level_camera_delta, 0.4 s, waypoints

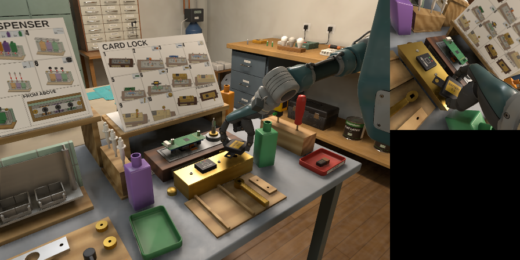R 121 395 716, 0 100 -1, -83 0 56, 53, tips 15 13 124, 24 81 125, 6 81 125, -10 42 56, -22 42 51. Camera 1288, -1 44 90, 100 1 0

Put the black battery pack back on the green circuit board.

R393465540500530500485t501514498i499493499m501492498r500500500l501499500
